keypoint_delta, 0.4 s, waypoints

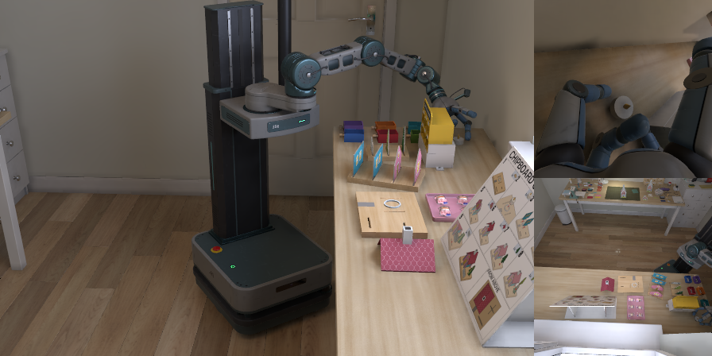R 658 836 2123, 29 64 -71, -93 0 -37, 59, tips 0 -39 158, 125 0 136, 0 39 158, 24 0 98. Base. Camera 856, -1 42 91, 100 2 0

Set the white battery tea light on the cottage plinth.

R500500500490501497511500505t500508501i501500499m500496501r500500500 B500500500
